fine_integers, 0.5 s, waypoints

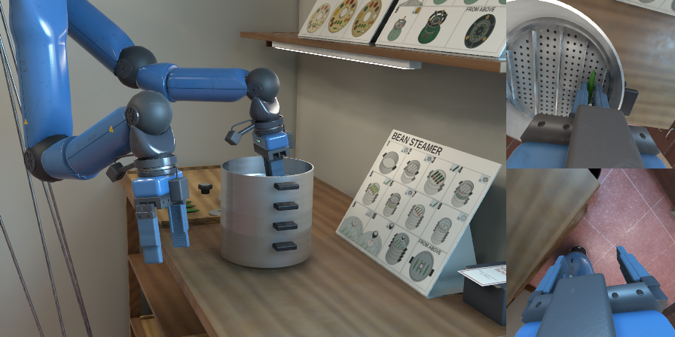R 251 -515 171, 9 -15 -98, -60 -80 7, 94. L 555 -216 181, 18 1 -98, 1 -100 0, 15. Base. Camera 39 -1585 559, 31 92 -23, 95 -32 1
25099,-51539,17089,28631,-9480,1962,9400,55535,-21618,18141,-31240,-173,-2758,1455,0,0,0

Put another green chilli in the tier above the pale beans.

25098,-51540,17094,28628,-9480,1964,9400,55424,-21327,23030,-31240,-168,-2756,1455,0,3,1
